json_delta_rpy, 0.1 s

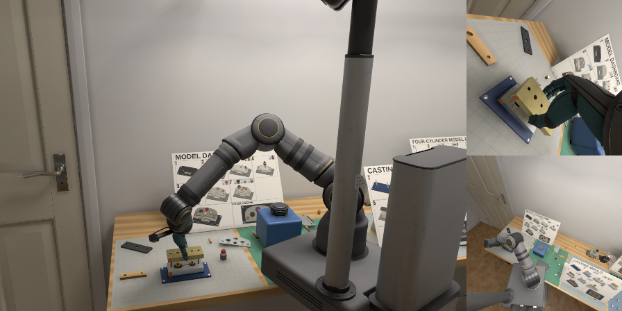R 360 325 892, -8 -21 -97, 94 -34 0, 44, tips 13 11 104, 18 68 105, 4 68 105. Base. Camera -530 777 1472, 79 -55 -27, -57 -82 1

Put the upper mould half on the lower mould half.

{"arm": {"position": {"x": 0.3, "y": -0.1, "z": -2.4}, "grip": 0.36}}
